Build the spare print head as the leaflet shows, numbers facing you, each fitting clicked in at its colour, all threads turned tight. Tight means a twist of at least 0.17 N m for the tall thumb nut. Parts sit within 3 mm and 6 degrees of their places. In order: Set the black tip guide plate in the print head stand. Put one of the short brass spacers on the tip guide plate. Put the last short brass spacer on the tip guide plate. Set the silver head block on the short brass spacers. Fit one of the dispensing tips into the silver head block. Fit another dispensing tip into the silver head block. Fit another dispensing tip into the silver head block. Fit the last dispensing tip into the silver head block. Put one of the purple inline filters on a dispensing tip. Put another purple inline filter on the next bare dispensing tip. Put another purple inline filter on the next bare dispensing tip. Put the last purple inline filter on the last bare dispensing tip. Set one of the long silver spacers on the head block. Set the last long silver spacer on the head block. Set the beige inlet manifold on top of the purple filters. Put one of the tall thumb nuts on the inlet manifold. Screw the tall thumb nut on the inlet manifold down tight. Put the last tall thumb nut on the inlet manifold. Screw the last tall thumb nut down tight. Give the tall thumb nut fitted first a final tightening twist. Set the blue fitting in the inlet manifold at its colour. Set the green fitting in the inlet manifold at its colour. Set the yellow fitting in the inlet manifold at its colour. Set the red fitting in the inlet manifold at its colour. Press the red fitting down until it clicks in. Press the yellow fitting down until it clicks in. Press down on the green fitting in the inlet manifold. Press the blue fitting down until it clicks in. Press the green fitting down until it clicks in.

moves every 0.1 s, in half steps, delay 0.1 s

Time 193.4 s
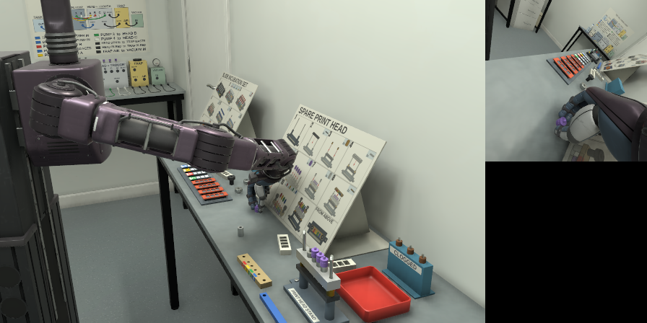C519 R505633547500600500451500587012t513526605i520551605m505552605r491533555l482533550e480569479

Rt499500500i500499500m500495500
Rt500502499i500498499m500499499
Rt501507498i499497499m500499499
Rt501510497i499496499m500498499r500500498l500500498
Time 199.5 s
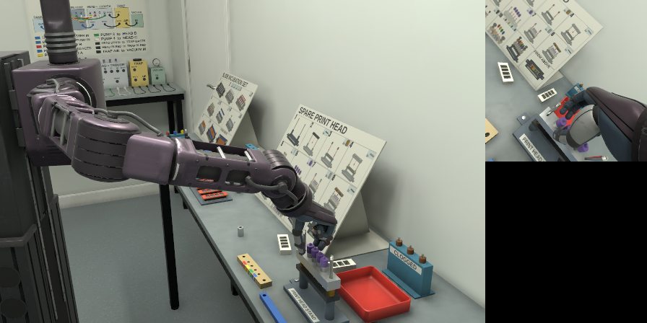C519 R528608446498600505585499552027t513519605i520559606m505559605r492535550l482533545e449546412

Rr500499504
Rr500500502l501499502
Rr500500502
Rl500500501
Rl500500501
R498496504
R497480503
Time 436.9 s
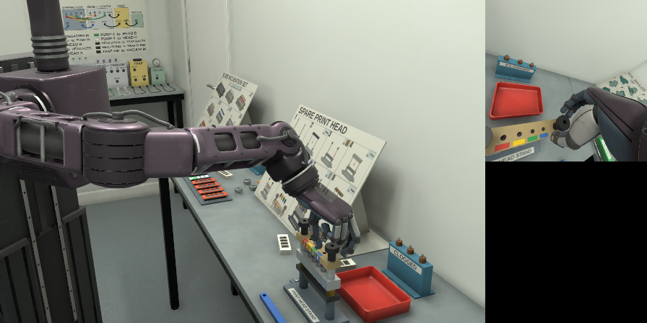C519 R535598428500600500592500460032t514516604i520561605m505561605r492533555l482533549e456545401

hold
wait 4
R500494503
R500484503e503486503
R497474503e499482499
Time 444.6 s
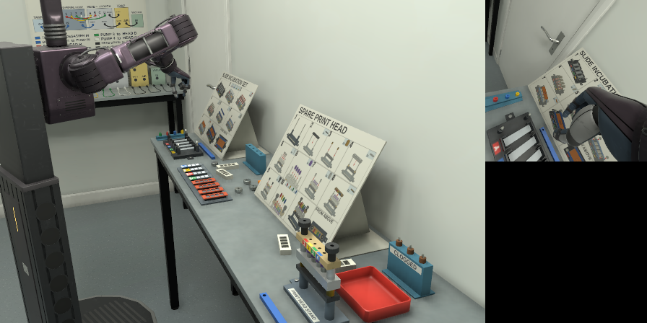C519 R431583707500600500570500572013t513521605i513557605m505536562r492534555l482533550e449519629

B493526533
B495521526
B497515518
B498508510
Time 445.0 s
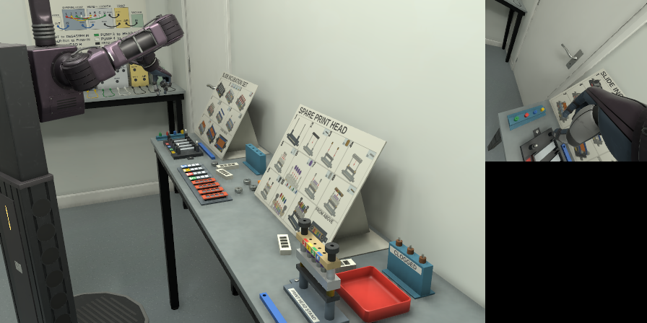C519 R413583720500600500563500578013t513521605i513557605m505536562r492534555l482533550e436519647

hold
hold
hold
hold
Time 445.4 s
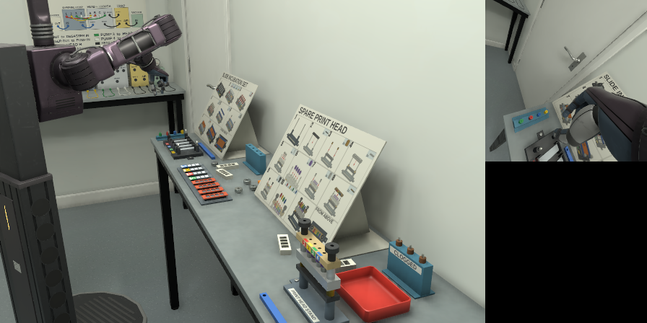C519 R411583721500600500562500579013t513521605i513557605m505536562r492534555l482533550e434519649

hold
hold
hold
hold
R504518510500494500500
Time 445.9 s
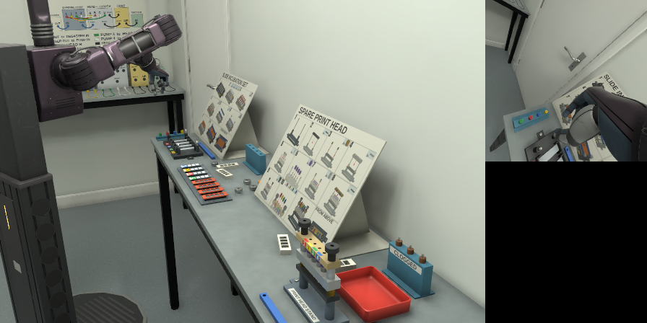C519 R411583722500600500562500579013t513521605i513557605m505536562r492534555l482533550e434519649

R509540522500488500500
R515566535500478500500
R521578543500470500500
R525588548500462500500e505564517
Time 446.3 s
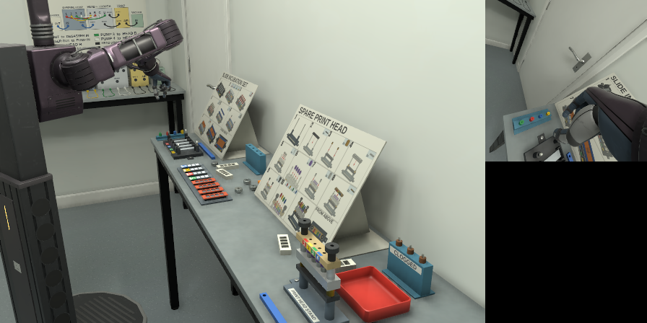C519 R413590725500600500556500583013t513521605i513557605m505536562r492534555l482533550e435525651

R526590546501460499500e501564518
R522588545501460499500e493560522
R519586542501464499500
R517576533500472500500
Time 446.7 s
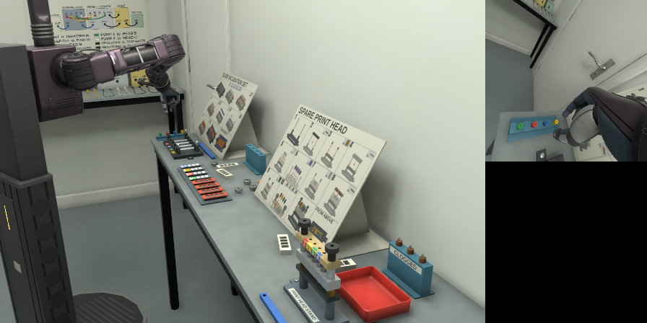C519 R418607734500600500533500595013t513521605i513557605m505536562r492534555l482533550e435537655

R512566525500480500500
R506550516501488499500e494554505
R502536509e499548499
R500520503e500530497
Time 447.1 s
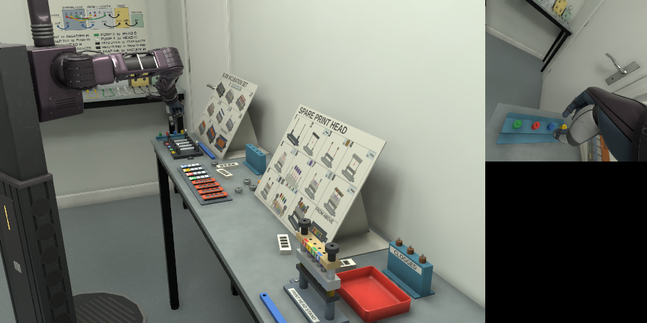C519 R421621740500600500518500598013t513521605i513557605m505536562r492534555l482533550e433550658

Re499510501
hold
hold
hold
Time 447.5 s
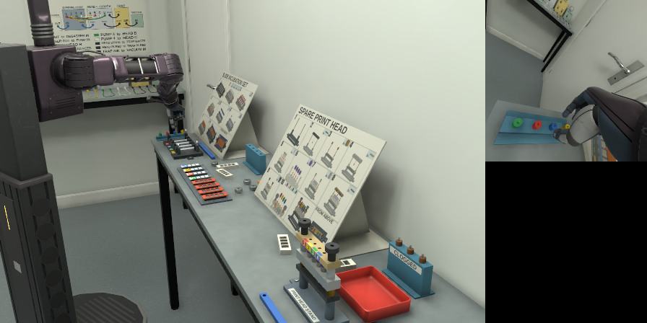C519 R421623740500600500518500598013t513521605i513557605m505536562r492534555l482533550e433551658

R497516500
R497532500501502501500
R497538500
R497530500
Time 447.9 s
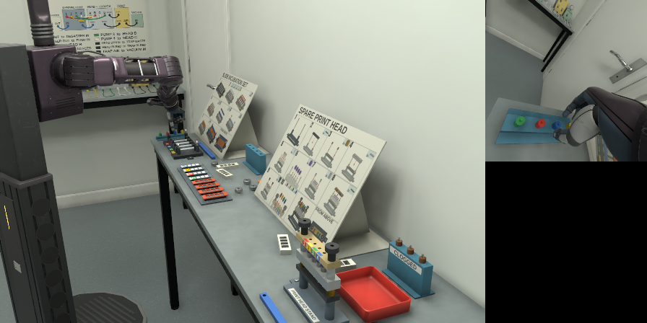C519 R421627740500600500518500598013t513521605i513557605m505536562r492534555l482533550e432554658

R497518500
hold
hold
hold
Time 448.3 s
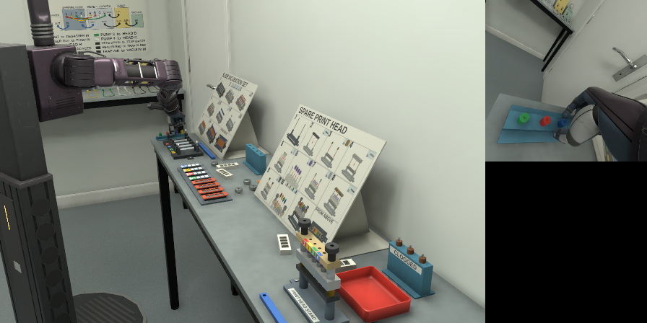C519 R421630740500600501519500598013t513521605i513557605m505536562r492534555l482533550e431557658

hold
R499498499
hold
hold
R500498500
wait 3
Rt500506500i500495500
hold
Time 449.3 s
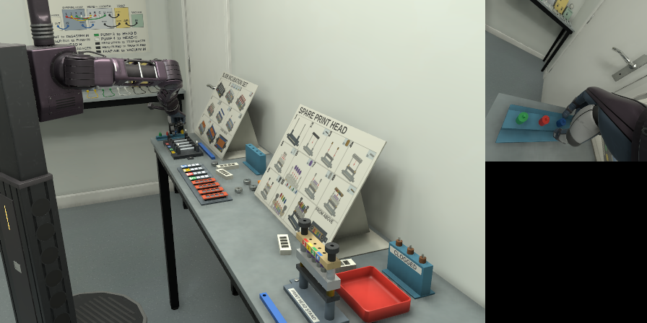C519 R421630740500600501519500598013t513521605i513557605m505536562r492534555l482533550e432557658

Rt500506500i500494500
Rt500506500i501494500
Rt500505500i501494500
hold
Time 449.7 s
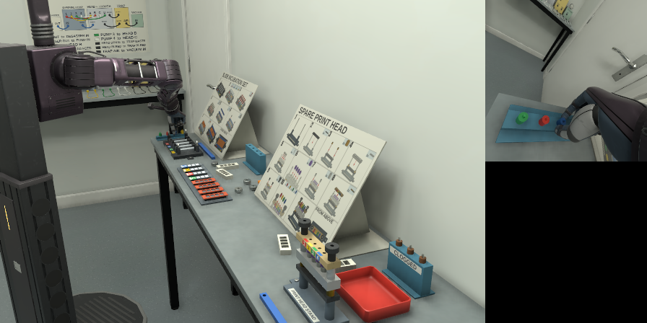C519 R421630740500600501519500598003t513528605i513551606m505536562r492534555l482533550e432557658

Rt500505498i500495498
Rt501510496i501490496m500500498r499500498l500500498
Rt501511496i502489496m500500497
Rt501512496i502489496r500500497
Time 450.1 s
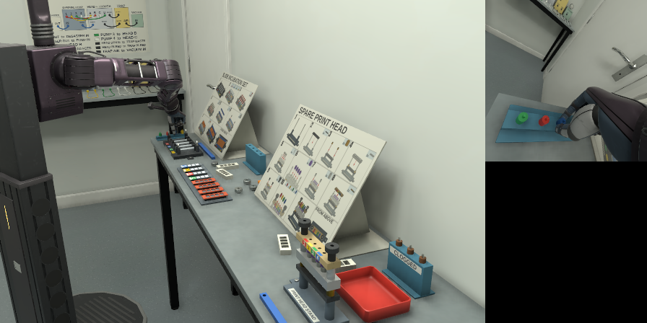C519 R421630740500600501519500598001t513529605i513549606m505536562r492534555l482533550e432557658

R496490498t501508498i502492498m500500497l501500498
R496472498t501505499i501495499m500500497r500500498
R494450497r500500498l500500498e509458498
R493428493i500494498m500500498r500501498e514448492
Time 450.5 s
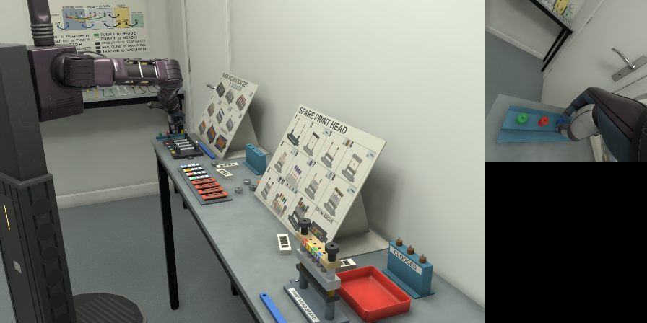C519 R421628740500600501518500598001t513529605i514550606m505537558r492534552l483533547e432555658

R486408488l500501499e519436485
R482396484e518430478
R481390479t501507498i501494498
R480392478t501509497i501493497l500500499
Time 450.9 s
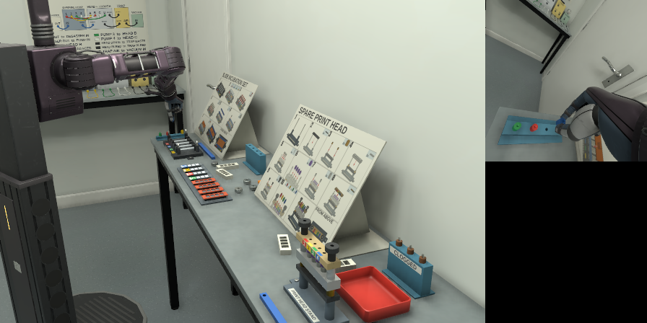C519 R419612738500600501519499598002t513529605i513549606m505537556r492535550l482534546e435544655

R478390479t501510497i502492497m500501499r500501499
R478394479t501510497i502490497m500501498r500501498l500501498
R480402481t501511497i502489497m500500498e500436479
R482414481t501511496i501488496m500500498r499501498
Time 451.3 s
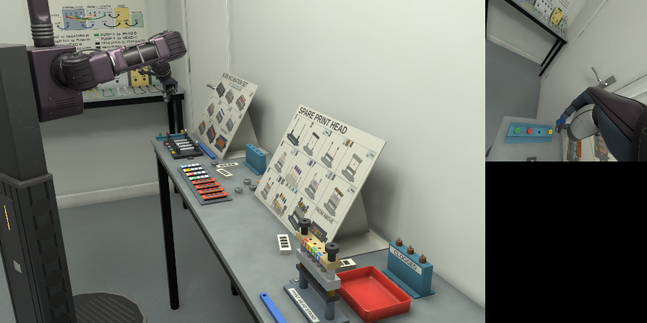C519 R416591734500600501519499598001t513530605i514549606m505538555r492535549l482534545e437531650

R484432485t501509497i501490496m500500498l500500499
R488446490t501506498i501493498m500500499
R492464494t501505498i501495498m500500501r500499501l500499501
R494482497m500500502r500499502
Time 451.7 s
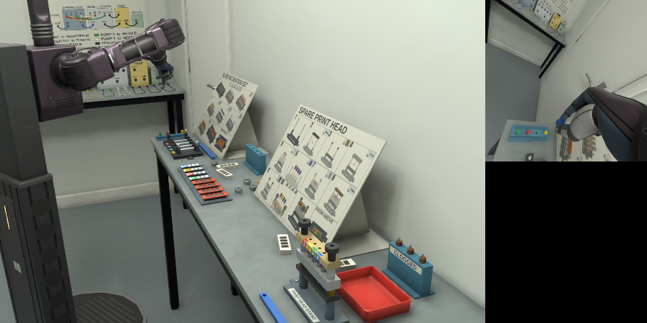C519 R413577731500600501518499598001t513529605i513549605m505538553r491536548l482535543e437522647

Rm500500503l501499502
Rt500506499
hold
hold
